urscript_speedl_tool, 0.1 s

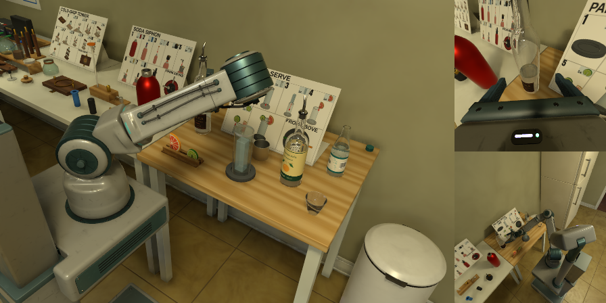R -55 588 1176, -10 47 88, 99 0 12, 105. Base. Camera 774, 3 57 82, 100 -4 0

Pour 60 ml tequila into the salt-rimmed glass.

speedl(in_tool([0.007, -0.021, 0.125, 0.00, 0.00, 0.00]), a=5)
rq_move(11)
set_base([0.000, 0.000, 0.00])
